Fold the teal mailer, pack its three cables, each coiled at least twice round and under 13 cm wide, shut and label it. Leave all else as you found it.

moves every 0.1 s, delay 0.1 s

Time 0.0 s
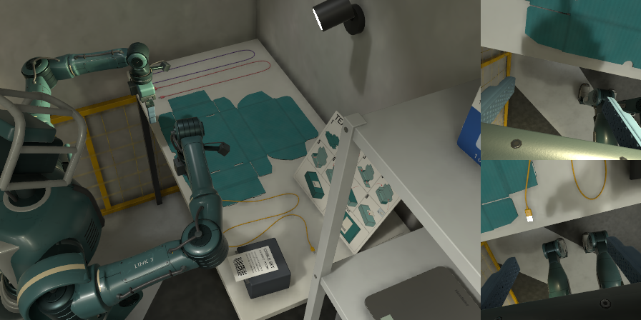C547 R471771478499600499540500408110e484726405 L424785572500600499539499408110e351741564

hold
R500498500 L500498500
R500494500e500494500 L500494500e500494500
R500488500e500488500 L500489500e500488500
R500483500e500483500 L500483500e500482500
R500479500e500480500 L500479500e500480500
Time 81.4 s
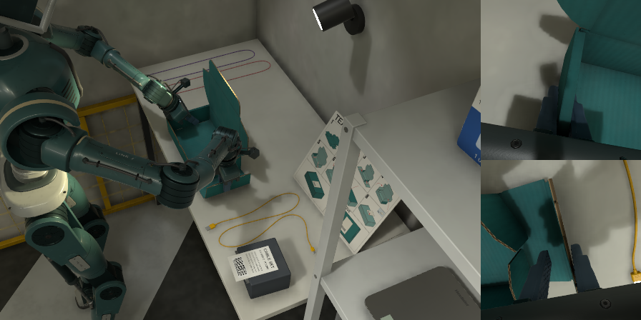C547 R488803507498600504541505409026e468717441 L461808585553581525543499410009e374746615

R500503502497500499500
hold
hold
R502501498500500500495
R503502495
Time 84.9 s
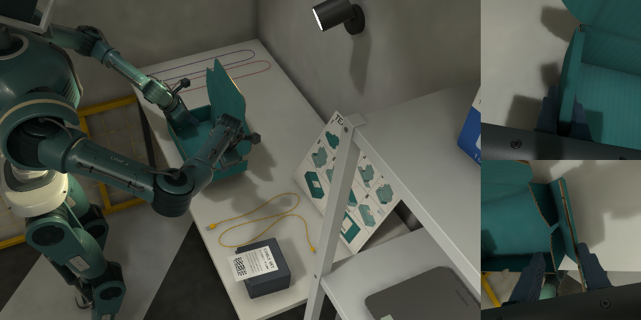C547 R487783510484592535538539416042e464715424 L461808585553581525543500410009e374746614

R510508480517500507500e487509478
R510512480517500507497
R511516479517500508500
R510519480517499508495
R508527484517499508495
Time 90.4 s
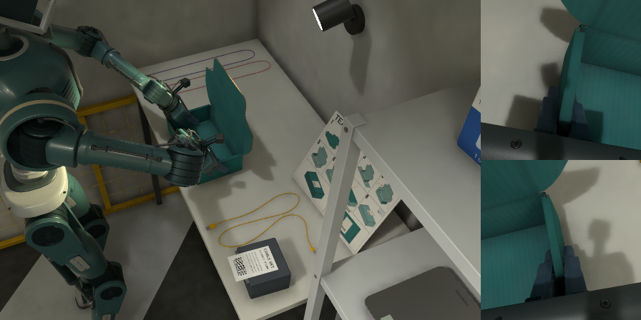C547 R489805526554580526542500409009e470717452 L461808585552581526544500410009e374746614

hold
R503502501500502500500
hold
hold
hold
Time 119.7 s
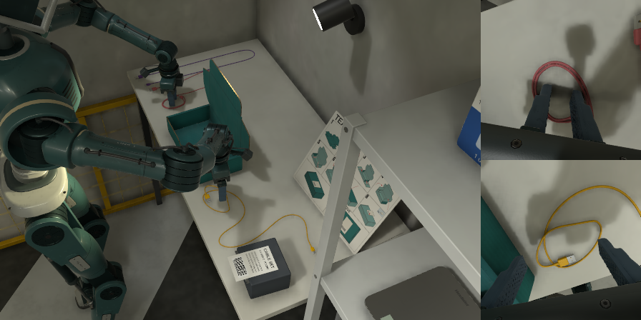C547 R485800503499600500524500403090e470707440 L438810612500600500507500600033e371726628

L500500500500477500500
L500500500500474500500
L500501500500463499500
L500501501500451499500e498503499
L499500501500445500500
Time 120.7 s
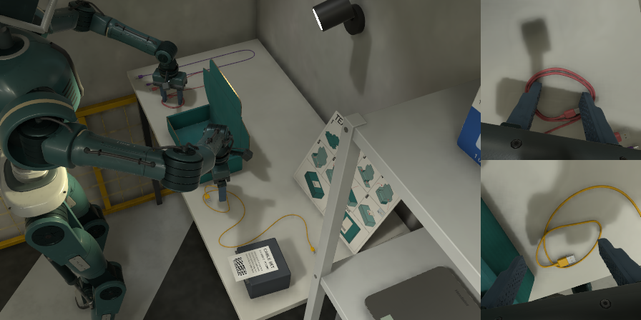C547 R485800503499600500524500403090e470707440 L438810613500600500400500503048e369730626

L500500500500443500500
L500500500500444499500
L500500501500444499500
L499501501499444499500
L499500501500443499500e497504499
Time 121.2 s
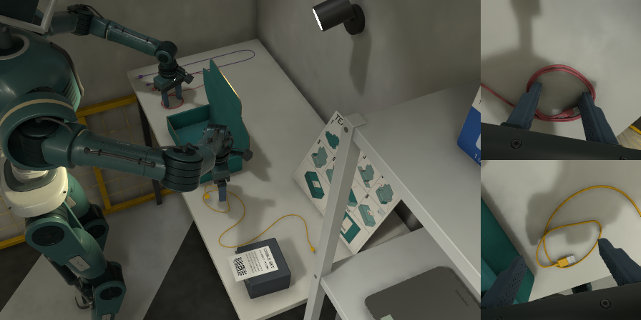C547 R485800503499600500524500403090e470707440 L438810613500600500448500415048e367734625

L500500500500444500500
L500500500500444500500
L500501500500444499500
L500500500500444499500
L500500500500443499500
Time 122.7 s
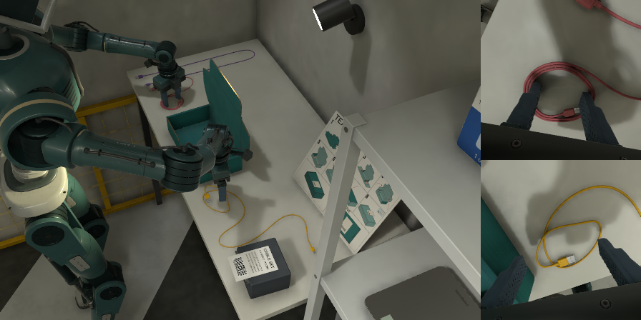C547 R485800503499600500524500403090e470707440 L438810613500600500558500582044e364746618

L501489501500518499495
L500481501500524499500
L500481500500537500500e501485511
L500485500500549501505
L500492500500554501500
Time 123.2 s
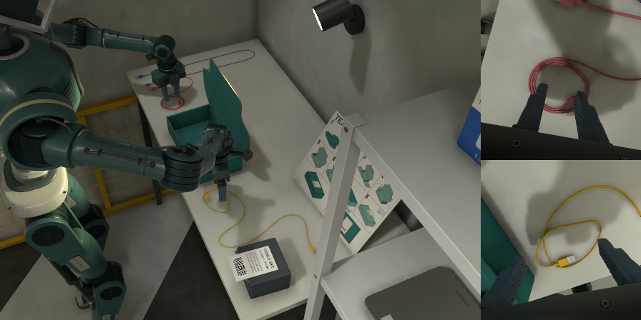C547 R485800503499600500524500403090e470707440 L438803613500600500589499545035e364740622

L499497500500555500503
L499499500500556500500
L499500500500556500503
L499501500500555501500
L499500500500555501503e503490505
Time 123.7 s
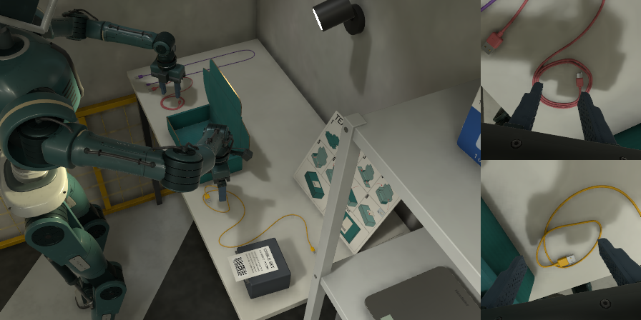C547 R485800503499600500524500403090e470707440 L437802613501600500585499447045e364736625

L500499500500555500500
L499500499500555500503
L499500499500556501500
L500500500500556501503
L499500500500555500500
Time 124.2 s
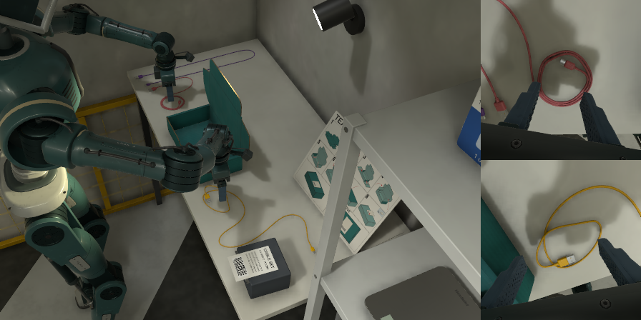C547 R485800503499600500524500403090e470707440 L437802613500600499496499400054e365732627

L499500500500555500500
L499500500500556500500e502491503
L499500500501555500505
L499499500501555500500
L499500500500556501503
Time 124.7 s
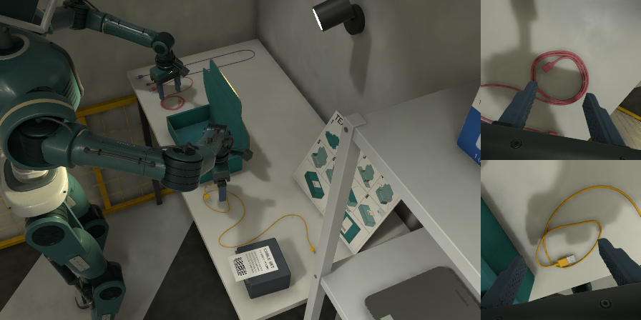C547 R485800503499600500524500403090e470707440 L436802613500600500412500452059e366728628

L500500500500555501500
L499500500500555501503
L499499500500555500500
L499500500500556500503
L500500499500556500500e502492503
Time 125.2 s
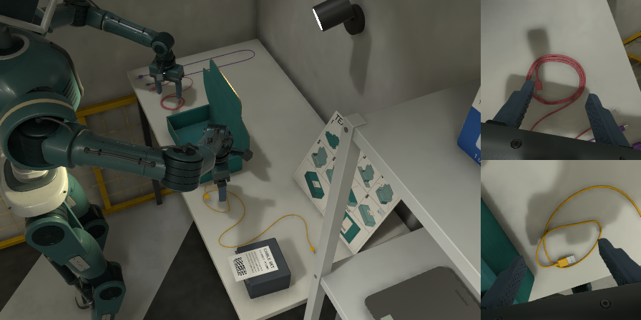C547 R485800503499600500524500403090e470707440 L436802613500600500414500551068e366726629

L500500499500552500500
L499500500501532500500
hold
L500500500500501500500
hold
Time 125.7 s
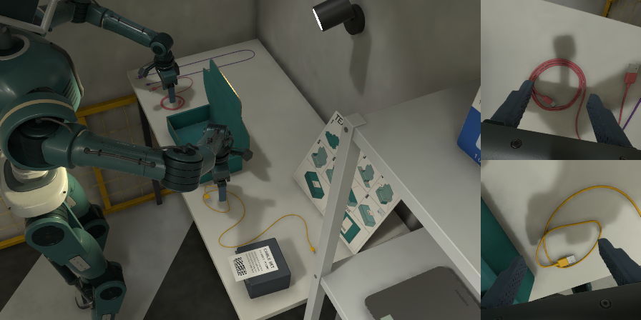C547 R485800503499600500524500403090e470707440 L435802612500600501458500591068e367724630

R500501499500500500488 L501500500500502500487
R499503498500501500500 L502502500500510500500
R498506497500502500475 L504504501500518501476
R498507497500502500500 L505505501500522501500
R498507496500503500481 L506505500500523500481
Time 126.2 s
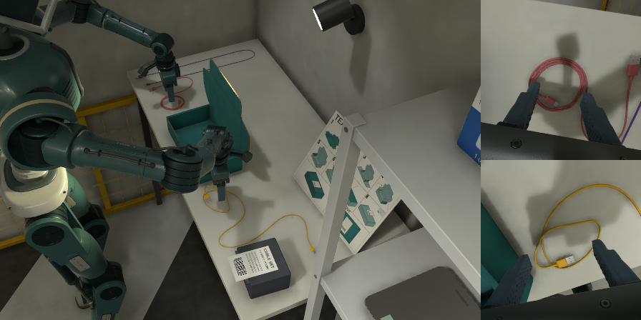C547 R484802502500600500522500403068e470708439 L437803612500600500476500597043e369724629

R498507496500503500500 L505506500500523500500
R498508496500502500485 L505506500500521500500
R498507496500502500500 L503510500500513500500
R499507497500502500500 L501514500500505500503
R499511498500502500500 L500513500
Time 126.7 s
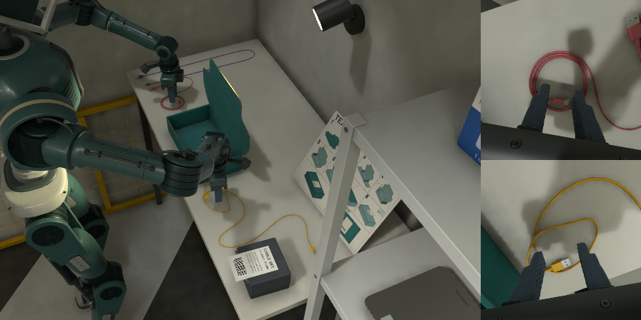C547 R483806500500600500518500402041e469710438 L439807613500600500509500600029e371726627

R499515500500501500503 L500508500500498500509
R500513500 L500504500500490500500
R501508500500498500509 L499501500500481500508
R500504500500490500500 L499501501500477500500
R500501500500482500509 L498501502500474500500
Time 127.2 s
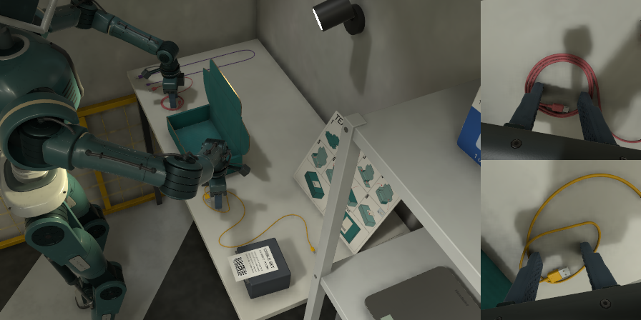C547 R483811500499600500520500402053e469713440 L439810612500600500491500600048e371728627

R501500500500477499500e501496502 L499501500500463500500
R502500499500474499500 L499501499500451499500
R502500499500463500500 L499501500500445499500e498502500
R502500498500451500500 L499501501500444500500
R502500498500445500500e501495501 L500500501500444500500
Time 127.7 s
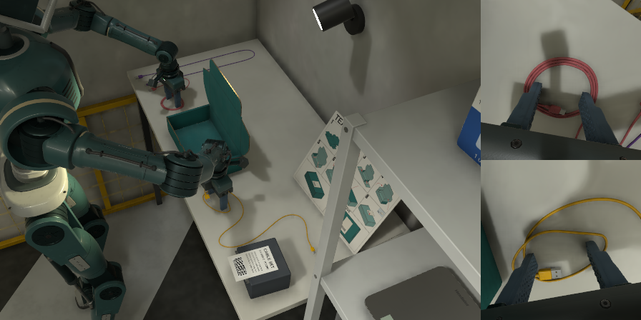C547 R484811499500600500569500427062e469712440 L438810613500600500421500562048e370730626

R501500498499444500500 L500500500500443499500
R502500500499444499500 L500500501500444499500
R502500499500443499500e501496502 L499500500500444499500
R502500498500444500500 L499500500500444499500
R501500498499444500500 L499500500499443500500
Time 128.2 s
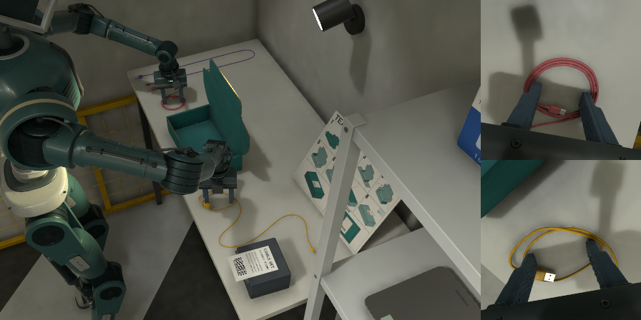C547 R485811498500600500597500524062e470710441 L438810613500600500407500462048e368733625

R501500499499443500500e501498503 L500500500499443500500
R502500499500443500500 L500500500500444500500
R502500498500444499500e501496501 L499501500500444499500e498505498
R502500498500444499500 L499500500500444499500
R502500499500444500500 L499500500500444500500
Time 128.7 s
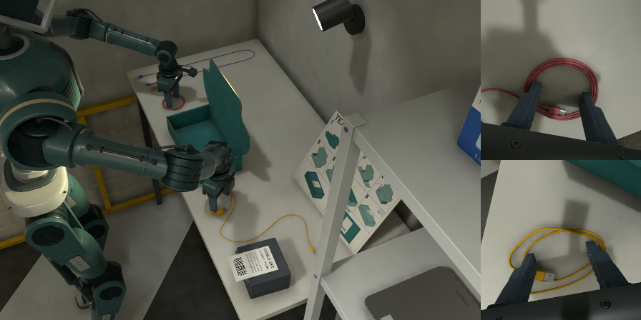C547 R486811498501600500527500596062e470708442 L438810613500600500488500401048e366737624

R502500498500444500500e499505496 L500501500500444500500
R502500498500443499500 L500501500500444500500
R501500498499443499500 L500501500500444499500
R501500499499443500500 L500501500500443499500e498506496
R501500500500449500490 L500501501500443500500
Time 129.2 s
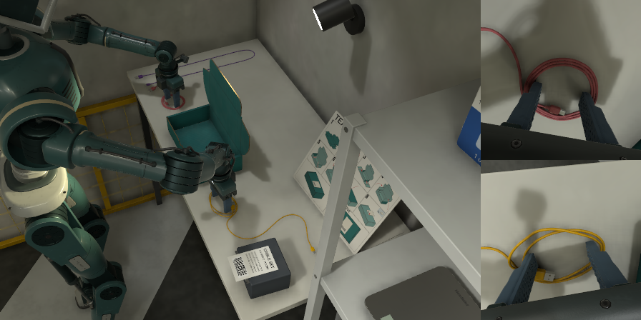C547 R486811497501600500429501571062e470709440 L438810613500600500580500440048e365741621

R501499500500475500500 L500501500500444500500
R500497499500503500490 L500501499500444500500
R500489500500518500497 L500501500500444500500
R500482500500525500500 L500501500500444499500e498508495
R500481500500537500500e500488494 L500501501501444500500
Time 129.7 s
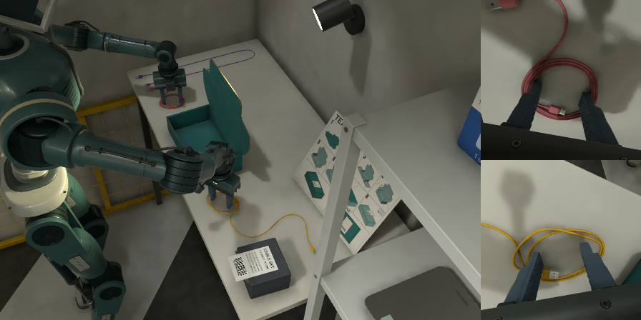C547 R487808497500600500419500559049e470707438 L438810613500600500592500540048e364746618

R501485500500549500503e500491496 L500501499500448500490
R501492499501554501500e500497498 L500500499500474499490
R500498499501555501500e499500496 L501497499500503499490
R500500499500555500500 L501489500501518500496
R500500499500556500503 L500481500500524500509
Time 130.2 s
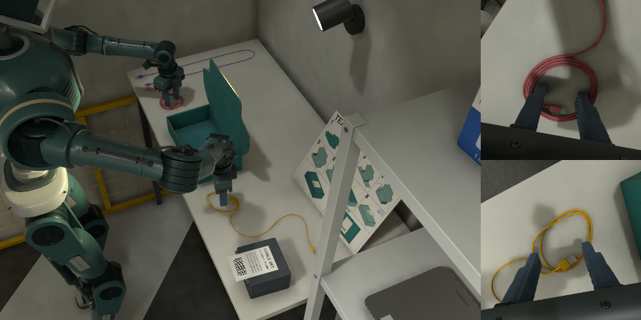C547 R487803496500600500498500600052e470705436 L438809613500600500564500577034e364747617

R501500499500556500500e500501500 L497479499500531500500
R501500499500555501500 L494480498500537500520
R501500500501555501500 L493482497500541501500
R500500499501556500503e499502497 L493484497500541501517
R500500499500555500500 L493484497500541500500
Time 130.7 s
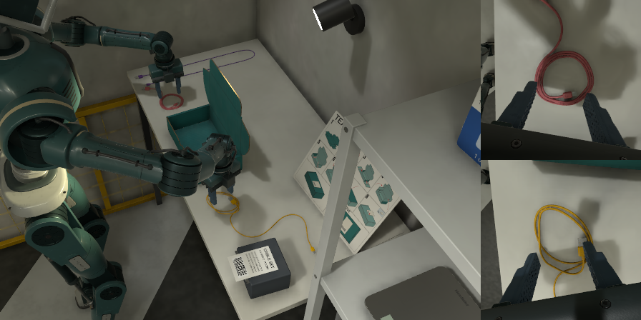C547 R487803496500600500586500552058e469707435 L435799612500600500598500522064e361740623

R501500500500555500500 L493484497500541500516
R501501499500555501500e500501500 L493484497500541500500
R500500499501555501504 L493485497500541501516
R500500500501556500500 L493489497500541501500
R500500499500556500500 L493493497500541501517
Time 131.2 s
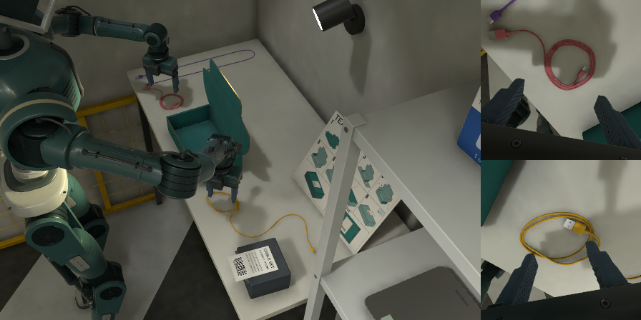C547 R487803496500600500588500453062e469708434 L431790610500600500585500447097e358734627

R500500499500555501500e499502498 L492497497500541500500
R501500499500555500503 L493499497500538500500
R501500499500555500500e500501500 L496500498500524501500
R501500499501556500500
R501500499501556500500
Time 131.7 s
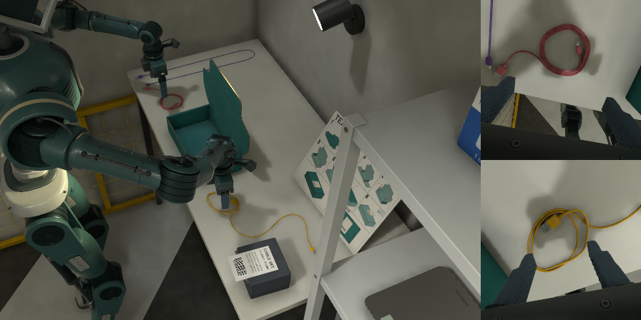C547 R488803495500600500504500400065e468709433 L428789609500600500540500408110e357731629

R500500499501555501503e499503498
R500500499500555501500
R501500500500552500500
R500500500500533500500
R500500500
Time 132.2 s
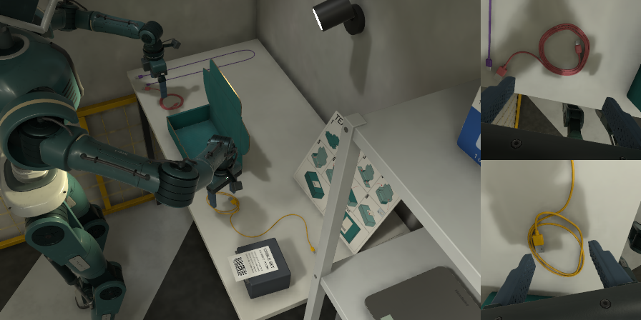C547 R488803495500600500419500441068e468711432 L428789609500600500541500409110e357731628

hold
hold
R498502504500511500486e501499503 L500500501500512500486
R495505509500523500471e502502508 L501500501500524500471
R494505511500527500500e502504509 L502500502500528500500
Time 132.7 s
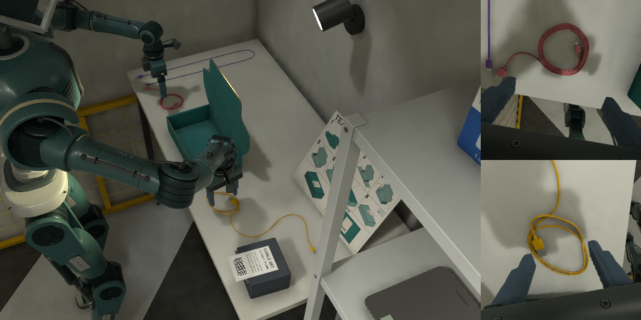C547 R487803496500600500411500454058e468712434 L428789609500600500529500404099e357731629

R494505510500526500471 L502500502500529500472
R495505510501526500500 L501500501500529500500
R495506510501525500500 L502500501500529500476
R497511506500516500500 L502500501500528500500
R499515502500506500503 L502500501500528500479
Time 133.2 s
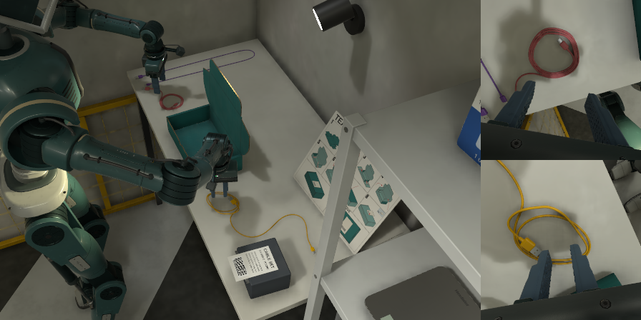C547 R484807501500600500400500500025e468715438 L429789610500600500475500403054e358729629

R499512500 L502500502500529501500e503494502
R500508500500498500512 L502500502500529501485
R500504500500490500500 L502500502500532500500
R500501499500481500513e501497501 L502500501500536500500
R500501498500477500500 L502500502500542500500
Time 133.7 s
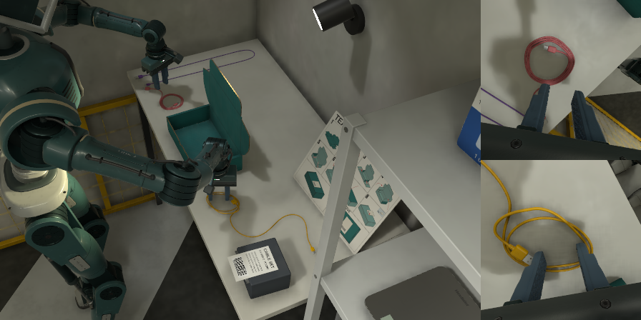C547 R484811502500600501400500492043e468717439 L431789611500600500427500432029e359727630

R501501499500475500500 L503499502500548500500
R501500498499463499500 L503500503501550500500
R501500498499450499500e502493502 L503501503501551500500
R501500498500445500500 L503504502500551500500
R501500498500444500500 L503508502500551501500
